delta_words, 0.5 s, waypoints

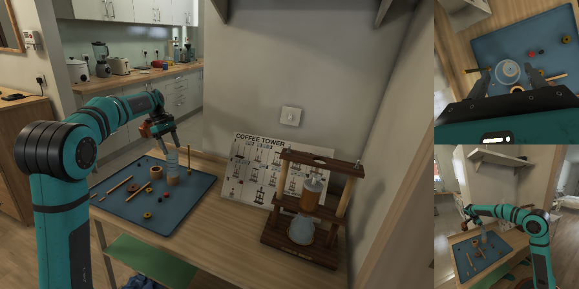R -185 485 929, 37 91 -21, -50 0 -86, 73. Base. Camera 676, 2 44 90, 100 -4 0

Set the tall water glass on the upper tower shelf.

R down 28 tipleft 1 B500500500
